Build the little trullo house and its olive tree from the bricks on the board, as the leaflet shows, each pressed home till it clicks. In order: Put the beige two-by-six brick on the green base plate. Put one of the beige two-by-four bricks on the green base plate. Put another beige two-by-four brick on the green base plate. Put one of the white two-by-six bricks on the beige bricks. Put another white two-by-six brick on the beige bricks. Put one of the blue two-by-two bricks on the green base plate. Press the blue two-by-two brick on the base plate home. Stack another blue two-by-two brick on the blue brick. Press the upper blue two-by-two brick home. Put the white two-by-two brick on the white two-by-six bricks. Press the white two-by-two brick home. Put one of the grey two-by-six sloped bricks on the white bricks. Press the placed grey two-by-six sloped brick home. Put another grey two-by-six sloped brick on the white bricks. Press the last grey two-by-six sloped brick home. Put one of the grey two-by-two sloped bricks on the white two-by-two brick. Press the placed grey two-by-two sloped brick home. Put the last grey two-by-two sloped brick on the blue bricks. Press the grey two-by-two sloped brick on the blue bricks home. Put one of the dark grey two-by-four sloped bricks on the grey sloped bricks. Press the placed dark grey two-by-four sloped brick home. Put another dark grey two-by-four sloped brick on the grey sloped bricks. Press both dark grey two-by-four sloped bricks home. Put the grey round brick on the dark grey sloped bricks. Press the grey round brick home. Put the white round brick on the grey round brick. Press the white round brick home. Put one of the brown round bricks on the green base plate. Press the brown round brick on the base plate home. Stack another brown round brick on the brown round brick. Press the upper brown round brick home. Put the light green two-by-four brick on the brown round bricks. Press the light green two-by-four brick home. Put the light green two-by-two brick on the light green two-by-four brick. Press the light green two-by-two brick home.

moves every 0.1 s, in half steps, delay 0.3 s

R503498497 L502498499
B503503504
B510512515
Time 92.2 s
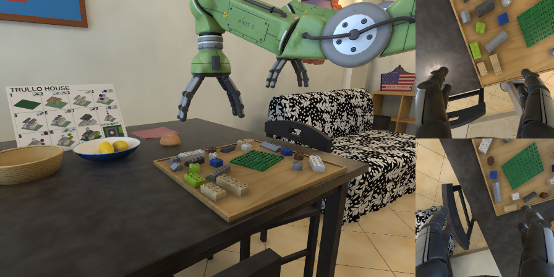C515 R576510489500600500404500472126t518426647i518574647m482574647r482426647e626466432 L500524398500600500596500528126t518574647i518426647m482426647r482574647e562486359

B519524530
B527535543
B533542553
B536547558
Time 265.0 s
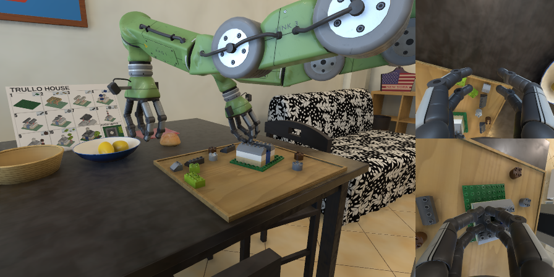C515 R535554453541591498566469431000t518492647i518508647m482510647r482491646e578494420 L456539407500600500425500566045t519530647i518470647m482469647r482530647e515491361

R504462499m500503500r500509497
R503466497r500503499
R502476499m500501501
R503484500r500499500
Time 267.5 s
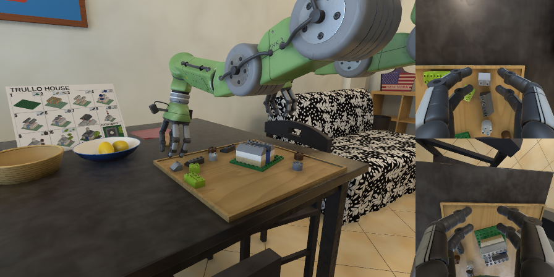C515 R577538488511599497560491420045t518469647i518530647m482530647r482470646e608493424 L470559428483598489446500584045t519530647i518470647m482470647r482530647e522499369

R545498530502506506500 L500502497
R531496522501504504500
R519498510503502503500
R510498502
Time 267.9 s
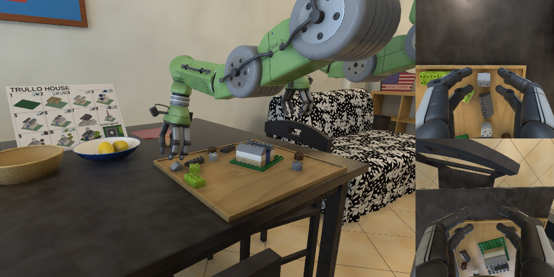C515 R591539496502600499556498417045t518469647i518530647m482530647r482470646e612495425 L470560428483598489446500584045t519530647i518470647m482470647r482530647e522500369

hold
hold
hold
hold
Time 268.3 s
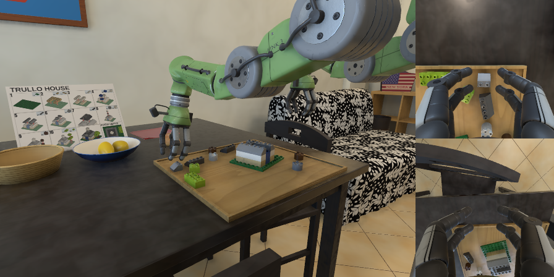C515 R596539499500600500554500416045t518469647i518530647m482530647r482470646e614495427 L470560428483598489446500584045t519530647i518470647m482470647r482530647e522500369

hold
R499498498 L499498498
R497498497
hold
L500500497
hold
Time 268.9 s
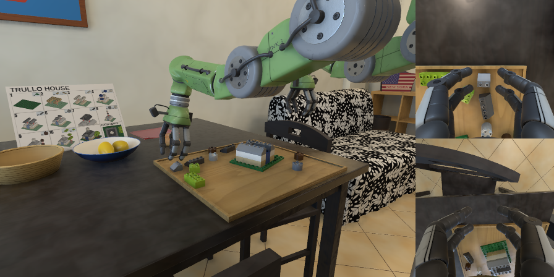C515 R595539499500600500554500416045t518469647i518530647m482530647r482470646e614495427 L470560428483598489446500584045t519530647i518470647m482470647r482530647e522500369

hold
L502508496500502500500
L502518496
L502524496
L500526497
L502526499
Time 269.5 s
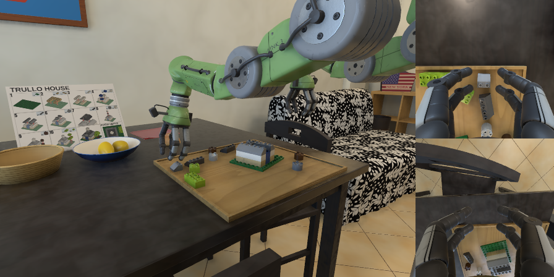C515 R595539499500600500554500416045t518469647i518530647m482530647r482470646e614495427 L470562427483598489447500585045t519530647i518470647m482470647r482530647e522501369

L502522499
L500514500
L499510498501500502500
L500504497
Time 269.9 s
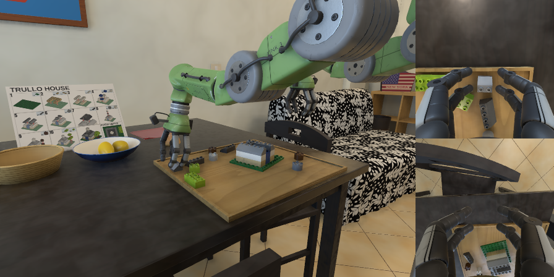C515 R595539499500600500554500416045t518469647i518530647m482530647r482470646e614495427 L470567427483598489447500585045t519530647i518470647m482470647r482530647e522503369

L500502497
L502500499
hold
hold
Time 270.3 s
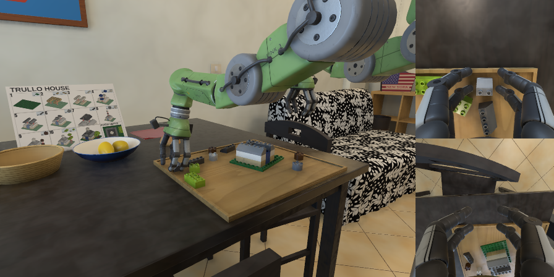C515 R595539499500600500554500416045t518469647i518530647m482530647r482470646e614495427 L470569427482598489447500585045t519530647i518470647m482470647r482530647e522503369

hold
Lt500501500m500510500r500490500
hold
Lm500509500
hold
Lm500506499r500494499
